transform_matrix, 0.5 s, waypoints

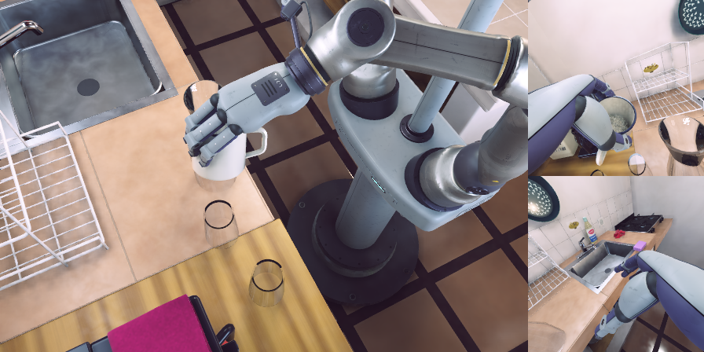R 312 -245 232, 67 27 -69, 31 -95 -7, 106, tips 16 -12 136, 28 115 137, 6 116 138, -18 116 134. L 552 56 315, 40 -20 -89, -91 -18 -37, 68, tips 17 -8 137, 26 -90 138, 5 -94 138, -15 -91 134. Camera 681 416 893, -24 -41 -88, -88 47 2
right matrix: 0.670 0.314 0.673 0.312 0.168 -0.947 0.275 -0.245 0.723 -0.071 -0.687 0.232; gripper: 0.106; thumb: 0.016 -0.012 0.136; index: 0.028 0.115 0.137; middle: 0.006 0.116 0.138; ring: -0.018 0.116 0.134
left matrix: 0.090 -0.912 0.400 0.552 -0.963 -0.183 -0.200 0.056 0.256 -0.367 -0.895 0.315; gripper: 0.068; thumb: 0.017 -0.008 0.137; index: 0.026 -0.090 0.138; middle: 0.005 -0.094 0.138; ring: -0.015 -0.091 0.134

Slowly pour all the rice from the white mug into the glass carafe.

right matrix: 0.669 0.314 0.673 0.312 0.168 -0.947 0.275 -0.246 0.724 -0.071 -0.686 0.232
left matrix: -0.005 -0.876 0.483 0.519 -0.998 0.038 0.059 0.047 -0.070 -0.482 -0.874 0.321; gripper: 0.053; thumb: 0.018 -0.037 0.134; index: 0.025 -0.075 0.136; middle: 0.005 -0.084 0.136; ring: -0.015 -0.087 0.134
